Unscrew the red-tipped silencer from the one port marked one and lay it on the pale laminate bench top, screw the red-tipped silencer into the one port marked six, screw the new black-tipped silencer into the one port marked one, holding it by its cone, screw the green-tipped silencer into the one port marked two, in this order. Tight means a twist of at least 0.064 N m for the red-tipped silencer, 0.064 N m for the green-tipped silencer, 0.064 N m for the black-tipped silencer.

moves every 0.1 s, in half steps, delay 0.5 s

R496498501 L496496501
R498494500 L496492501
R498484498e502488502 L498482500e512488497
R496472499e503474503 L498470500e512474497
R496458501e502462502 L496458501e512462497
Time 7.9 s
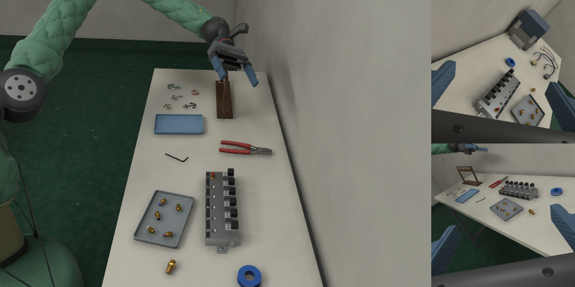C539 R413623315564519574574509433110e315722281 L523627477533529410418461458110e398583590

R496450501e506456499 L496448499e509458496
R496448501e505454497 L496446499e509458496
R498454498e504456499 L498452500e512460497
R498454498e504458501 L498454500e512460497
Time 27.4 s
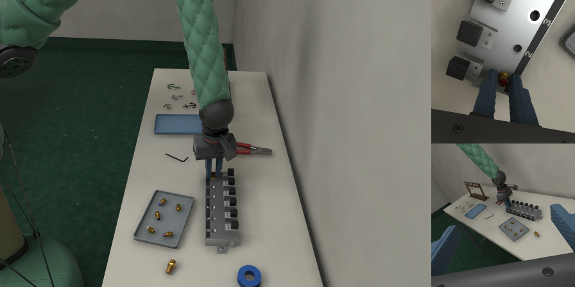C539 R413586315564519574574509433110e315684280 L506683439500600500403500478015e465516485

L498496498500604500500
L496496501500608500500e521560569
L498496500500608500500
L498496500500610500500e518558553
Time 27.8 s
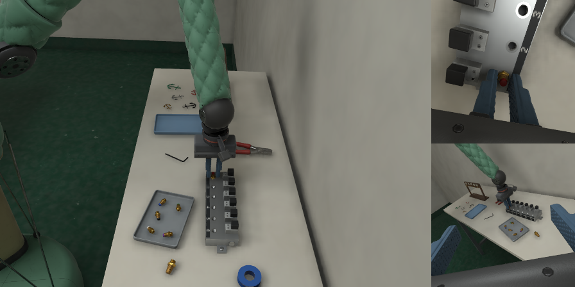C539 R413586315564519574574509433110e315684280 L506683439500600500400500501015e467520495

L498498500500610500500
L496496499500610500500e517552539
L496496499500610500500
L498496500500610500500e514548528
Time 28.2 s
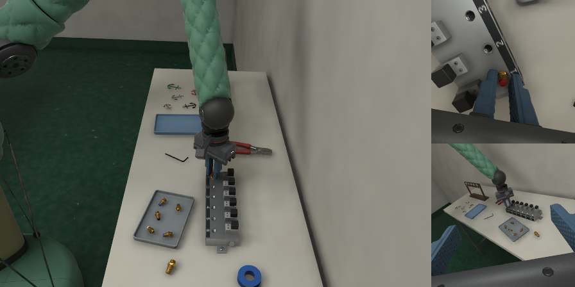C539 R413586315564519574574509433110e315684280 L506683439500600500428500569015e470530511

L498498500500612500500
L498496500500612500500e511542520
L496496501500610500500
L496496501500612500500e511536512
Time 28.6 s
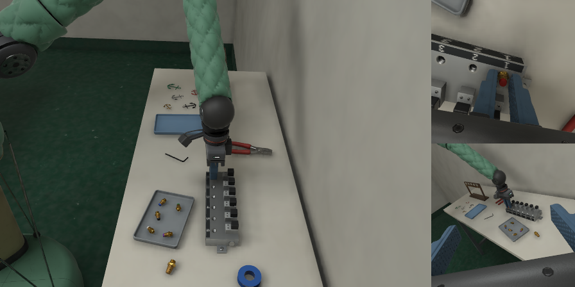C539 R413586315564519574574509433110e315684280 L506683439500600500504500600015e471540525

L498496500500612498500
L498496500500610498500e510530508
L496498501500610500500
L498496500500608500500
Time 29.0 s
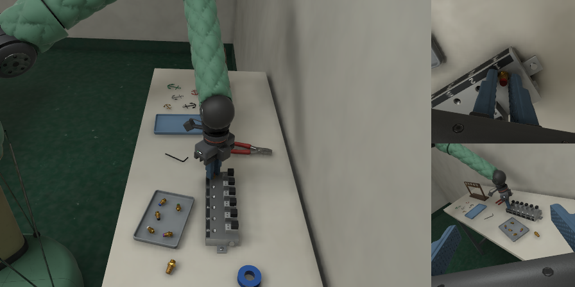C539 R413586315564519574574509433110e315684280 L506683439500600500577500564015e472549533

L498496500500608500500e509524502
L497496503500604500500
L496496501500604498500e508518498
L498496500500606498500
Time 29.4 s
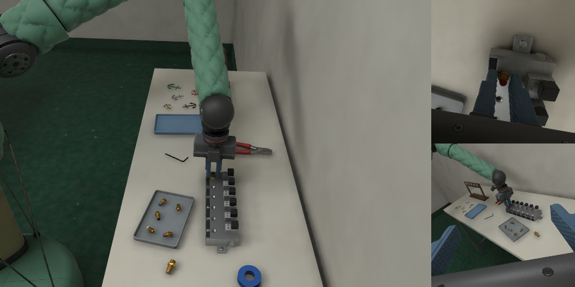C539 R413586315564519574574509433110e315684280 L506683439500600500599500484015e472556538

L498496500500606500500
L496496501500606500500
L497496503500606500500e507510494
L498496502500580500500
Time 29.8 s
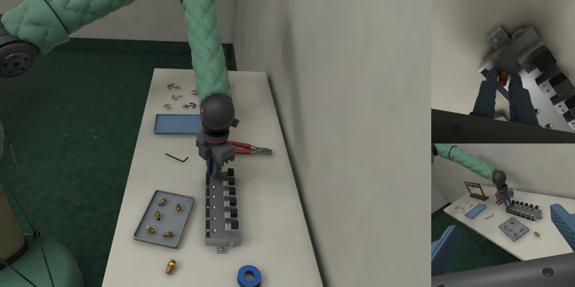C539 R413586315564519574574509433110e315684280 L506683439499600500556500417015e472562542

L498496500500534500500
hold
hold
L496496501500500498484
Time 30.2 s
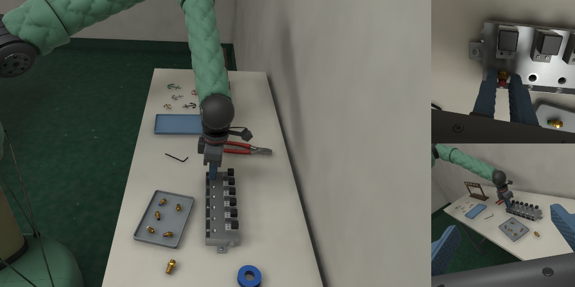C539 R413586315564519574574509433110e315684280 L506683439500600500479500402015e472567545

hold
L498496502500496500500
L498496502500486500500
L498496500500470498500
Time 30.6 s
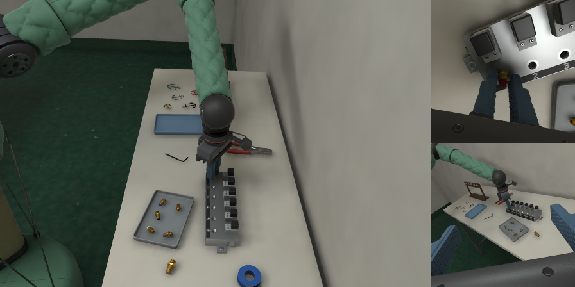C539 R413586315564519574574509433110e315684280 L506683439500600500446500416015e472567545

L498496500500450498500
L498496500500430500500
L498496500500410500500
L498496500500396500500e508480478
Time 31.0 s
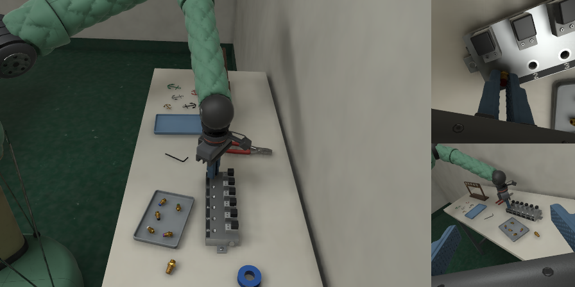C539 R413586315564519574574509433110e315684280 L506683439500600500447500415009e472567545

L498496500500390500500
L498496500500392500500
L498496500500390498500e507478476
L498496500500388498500
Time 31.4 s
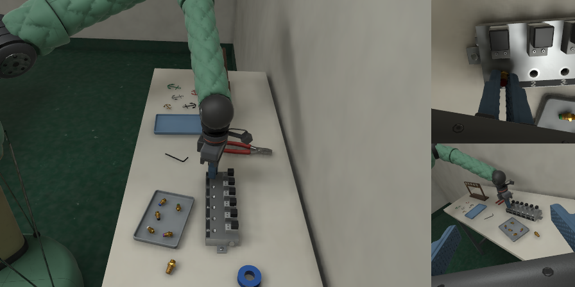C539 R413586315564519574574509433110e315684280 L506683439500600500480500402009e472566545

L498496500500390500500e508476472
L496496501500390500500
L496496501500392500500e508476470
L496496501500392500500
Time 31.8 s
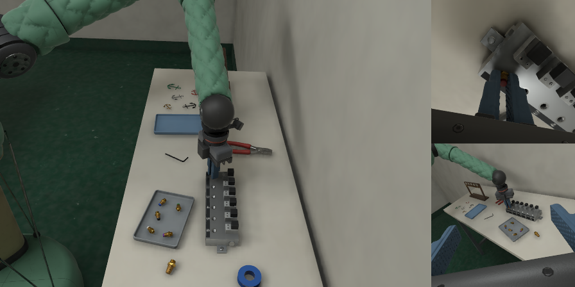C539 R413586315564519574574509433110e315684280 L506683439500600500557500418009e472563542

L496496501500390500500e507474468
L496496501500388500500
L496496501500388500500e506472462
L496496501500392500500
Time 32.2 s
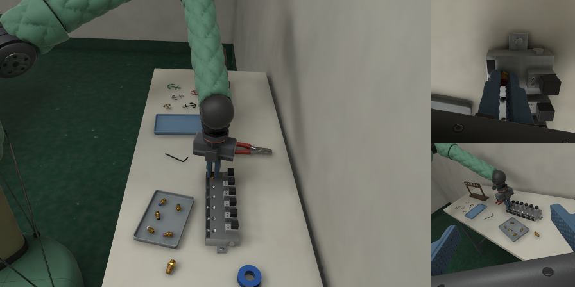C539 R413586315564519574574509433110e315684280 L506683439500600500598500478009e472557539

L496496501500390500500e505468458
L496496501500388500500
L496496501500390500500e505464448
L496496501500392500500
